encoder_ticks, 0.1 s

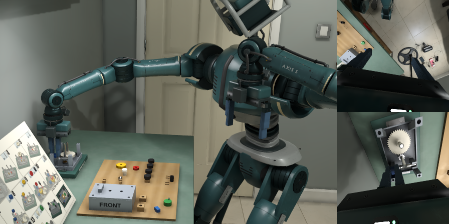R joints 85 38 -104 45 99 -75 -44, 595 -400 72, 0 -1 -100, -77 64 -1, 11. L joints 109 67 -79 130 115 -106 68, 308 248 314, 0 0 -100, 0 100 0, 110. Torso joints 364. Base. Camera 1094 943 671, -58 -76 -30, -80 59 3
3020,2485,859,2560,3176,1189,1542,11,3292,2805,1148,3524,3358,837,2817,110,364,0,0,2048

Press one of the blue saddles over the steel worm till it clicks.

3021,2486,864,2558,3181,1189,1542,26,3291,2804,1147,3524,3356,838,2818,110,364,0,0,2048
